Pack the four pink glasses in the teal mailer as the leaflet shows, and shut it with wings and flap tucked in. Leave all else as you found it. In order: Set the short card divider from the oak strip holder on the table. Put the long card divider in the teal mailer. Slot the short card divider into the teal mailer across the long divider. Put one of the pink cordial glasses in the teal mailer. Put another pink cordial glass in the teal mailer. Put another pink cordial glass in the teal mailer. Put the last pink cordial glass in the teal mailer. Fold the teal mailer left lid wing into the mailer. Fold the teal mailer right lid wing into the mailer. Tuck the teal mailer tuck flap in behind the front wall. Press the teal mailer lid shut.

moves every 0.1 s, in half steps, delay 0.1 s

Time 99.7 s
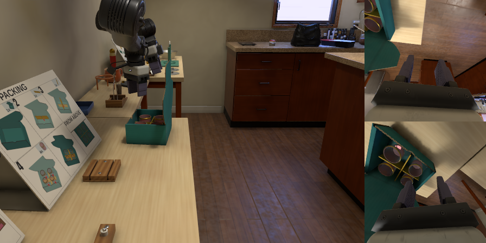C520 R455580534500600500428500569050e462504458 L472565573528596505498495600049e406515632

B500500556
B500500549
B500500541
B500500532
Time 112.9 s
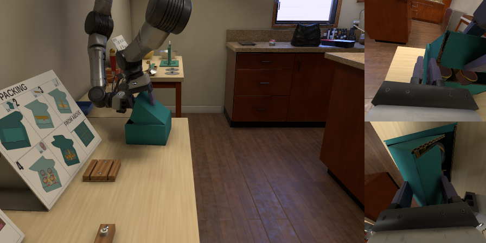C520 R463588518531595498405531507064e490503459 L458593543599513492491500400013e407518591

R483516500498500482500
R483506503500498500500
R482500502502498518500
R484496502502500530500
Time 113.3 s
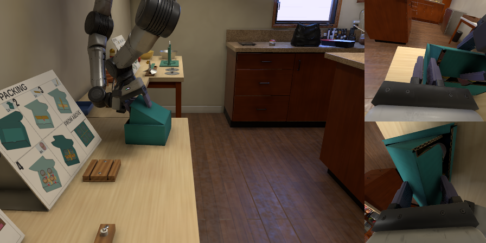C520 R460591518540592497409540507064e482505464 L458593543599513492491500400013e407518591

R487496502502500533500
R490502502502498535500
R489510500502498538500
R490520502503500537500
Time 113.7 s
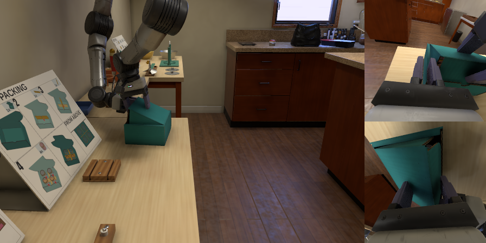C520 R458591518518598499402518507064e487503461 L458593543599513492491500400013e407518591

R490530502503500531500
R493532502502500518500
R496528501500500508500
R499520501
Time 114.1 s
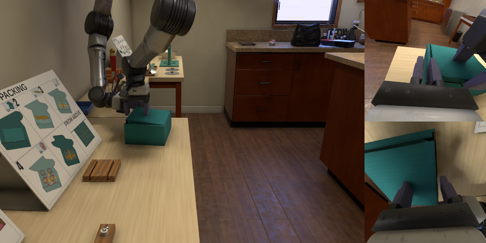C520 R456596518501600500400501507063e492504461 L458593543599513492491500400013e407518591

R500512500
hold
hold
hold
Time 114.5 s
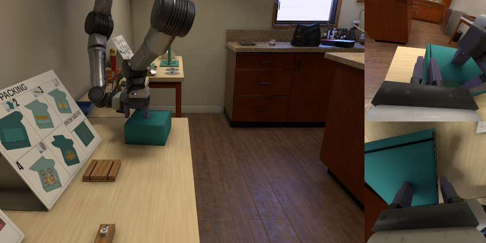C520 R456598518500600500400500507063e492505462 L458593543599513492491500400013e407518591

R500488500500500500531 L500496506
R500472500 L502484513501500501540
R500444497e515482476 L503460528501500501540
R498422493 L502442544500500500540
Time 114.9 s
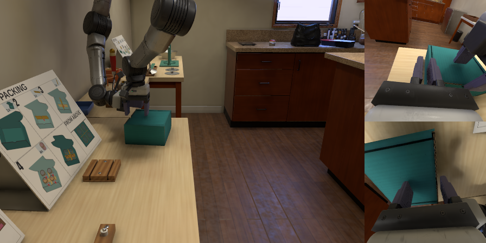C520 R456594518500600500400500507063e493504461 L459591545599514492491501400013e405518594

R498410487 L502434561500500500540e435486601
R496412484 L504436562500500500540
R500430486 L505450552500500500540
R498452490 L503466534500500497540
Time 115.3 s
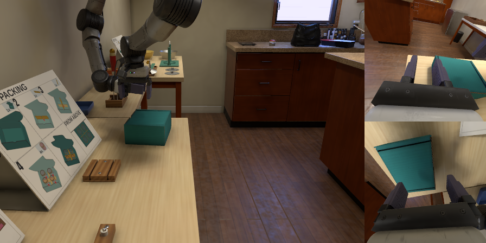C520 R456576516500600500400500507093e496498453 L459578556599515492491501400040e391516613

R498476493 L502484516500500497540
L503494506501500499540
L501500501500500500500
hold
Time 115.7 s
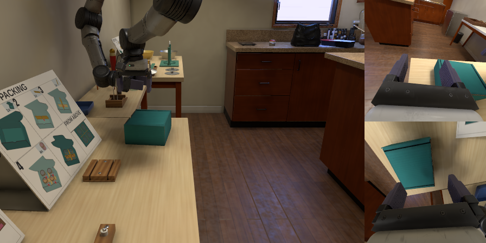C520 R456572515500600500400500507094e496495450 L460575560599514492491501400076e388514619

hold
hold
hold
hold
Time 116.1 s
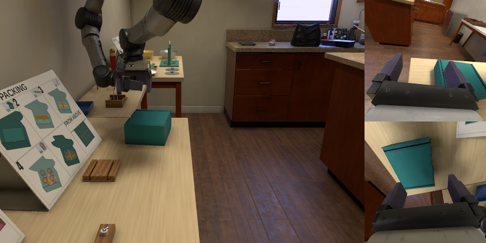C520 R456572515500600500400500507094e496495450 L460575560599514492491501400094e388514619

hold
hold
hold
hold
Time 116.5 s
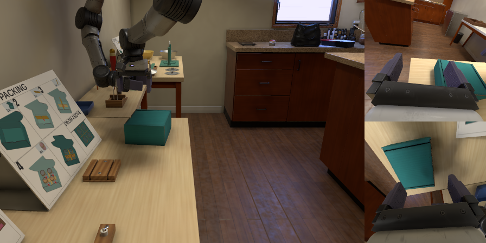C520 R456572515500600500400500507094e496495451 L460575560599514492491501400094e388514619

hold
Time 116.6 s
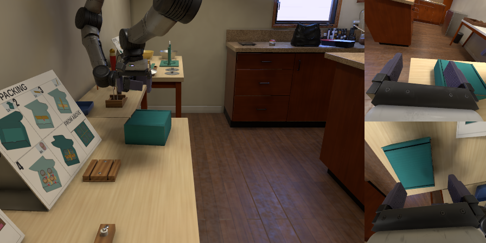C520 R456572515500600500400500507094e496495451 L460575560599514492491501400094e388514619

hold
hold
hold
hold
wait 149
done
